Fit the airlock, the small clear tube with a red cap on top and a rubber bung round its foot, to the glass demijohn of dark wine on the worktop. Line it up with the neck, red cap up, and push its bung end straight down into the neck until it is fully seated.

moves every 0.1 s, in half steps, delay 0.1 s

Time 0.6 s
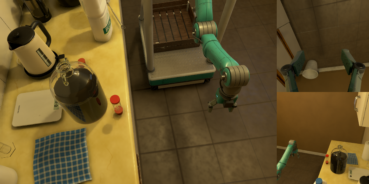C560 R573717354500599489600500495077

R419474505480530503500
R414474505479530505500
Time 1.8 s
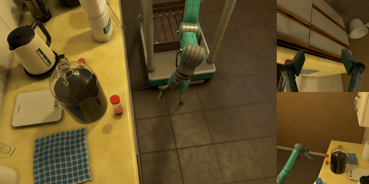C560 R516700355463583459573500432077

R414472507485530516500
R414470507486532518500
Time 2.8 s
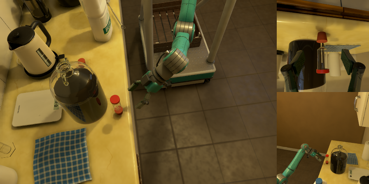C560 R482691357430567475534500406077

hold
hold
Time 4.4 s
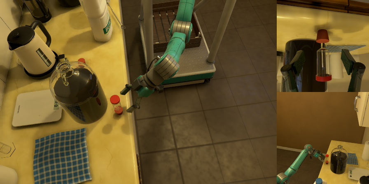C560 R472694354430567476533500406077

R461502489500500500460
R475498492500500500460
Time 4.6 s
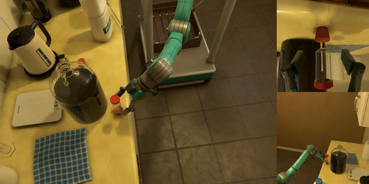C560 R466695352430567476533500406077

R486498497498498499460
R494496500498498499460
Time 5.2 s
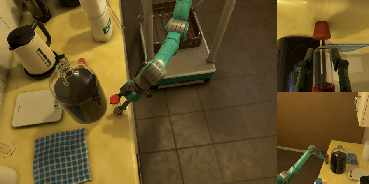C560 R462695351430567475534500406037

hold
hold
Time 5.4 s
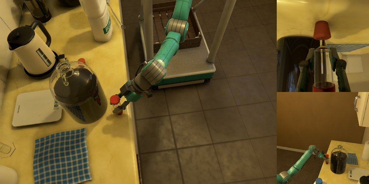C560 R462695351430567475534500406030

hold
R501486503
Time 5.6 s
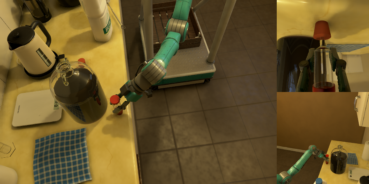C560 R462695351430567475534500406030

R501474503
R502450501
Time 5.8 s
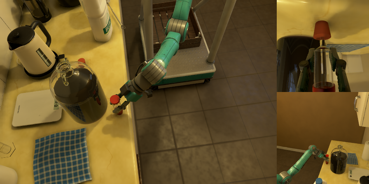C560 R462695351430567475534500406030

R504430501
R506410502500498500500
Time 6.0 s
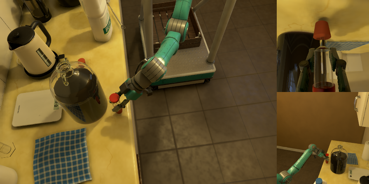C560 R462690351430567475534500406030

R504398500
R504394500500498500500
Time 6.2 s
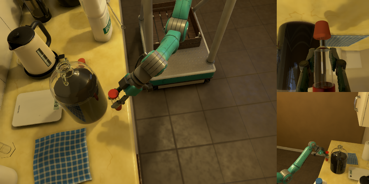C560 R463680351430567474534500406030

R503394499500496500500
R498394499
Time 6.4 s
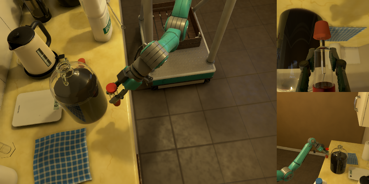C560 R463669350430567474535500406030

R494394500500498500500
R487394501500498500500
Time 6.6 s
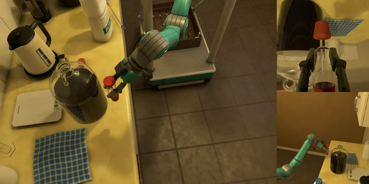C560 R463658350431567473536500407030

R480394503500496500500
R475396503
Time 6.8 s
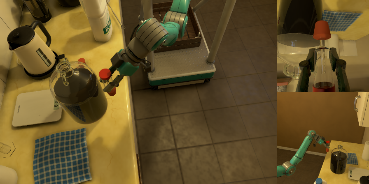C560 R462646350431567473537500407030

R471400504
R466408506497496501500
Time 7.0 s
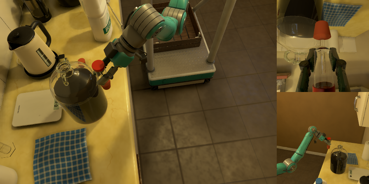C560 R459635350431567472538500408030

R463416507
R467430507
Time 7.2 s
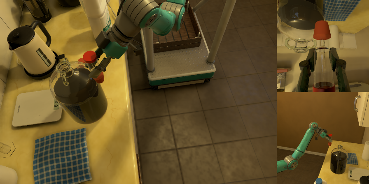C560 R455625350432567471539500408030

R474444505500498500500
R483464504
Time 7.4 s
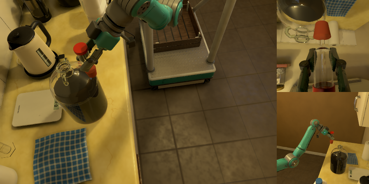C560 R451617351432567470540500408030

R490476505
hold
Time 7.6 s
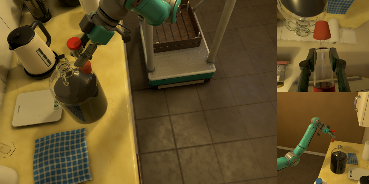C560 R449613351432567470541500409030

hold
R501496503
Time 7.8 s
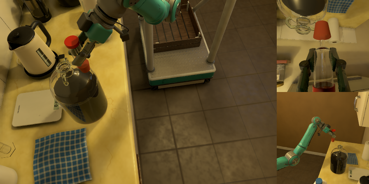C560 R448612351432567470541500409030

hold
hold
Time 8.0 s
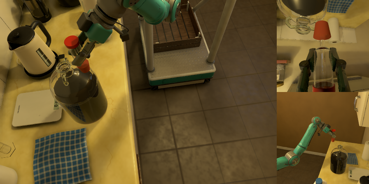C560 R448612351432567470541500409030

R493496506
R484494509
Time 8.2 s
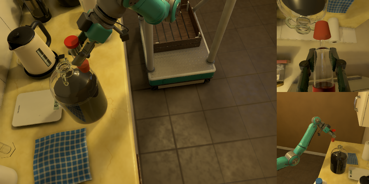C560 R447612351432567470541500409030

R468494516
R456494519
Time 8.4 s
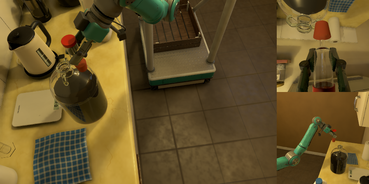C560 R445611352432567470541500409030

R448494523500498500500
R445494526
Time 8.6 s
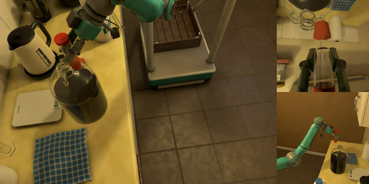C560 R438611354432567470541500409030

R448498523
R456504519
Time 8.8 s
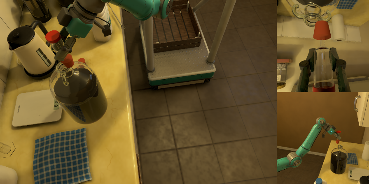C560 R433611356432567469541500409030

R469510514
R483514511
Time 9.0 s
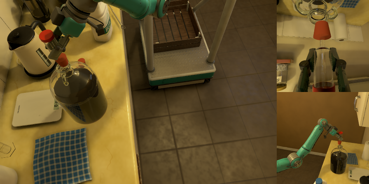C560 R428612358432567469541500409030

R495514507
R499514504
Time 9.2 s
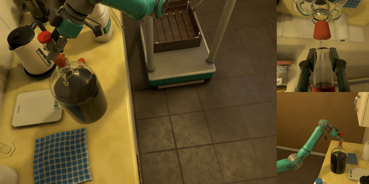C560 R427614358432567469541500409030

R501514503
R503512503
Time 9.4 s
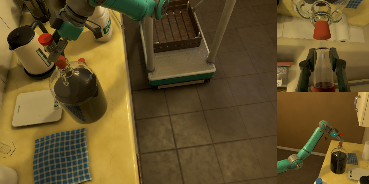C560 R427616358432567469541500409030

R503514503
R501516503
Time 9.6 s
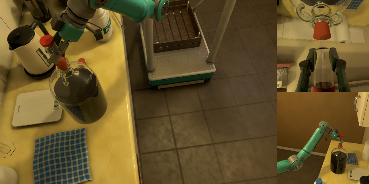C560 R427618359432567469541500409030

R501516503
R501512503
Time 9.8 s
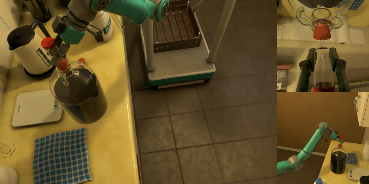C560 R427620358432567469541500409030

R501506503
hold
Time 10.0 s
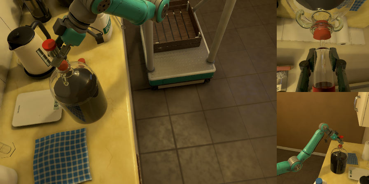C560 R427622358432567469541500409030

hold
R501506503
R497516501
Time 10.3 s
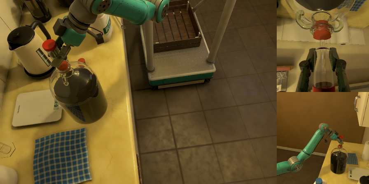C560 R427622358432567469541500409030

R496524500
R494534500
